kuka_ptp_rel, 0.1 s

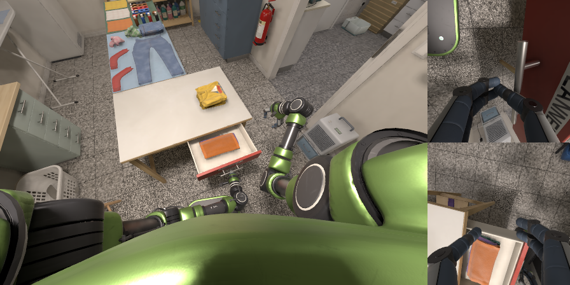R joints 32 11 105 37 -87 123, 539 -420 932, 14 -3 -99, -85 -51 -11, 59, tips 0 -38 146, 12 37 147, -12 38 147. L joints -81 2 70 -70 -73 -69, 298 -162 710, 45 -11 -89, 89 7 44, 0, tips 0 0 144, 12 -6 146, -12 -6 146. Torso joints 648. Base. Head -9 63. Camera 94 -12 1634, 45 -7 -89, -15 -99 0

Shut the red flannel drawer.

R: GRIP(59.0)
L: PTP_REL {A1 1.08, A2 0.17, A3 -0.52, A4 -1.00, A5 0.71, A6 0.32}
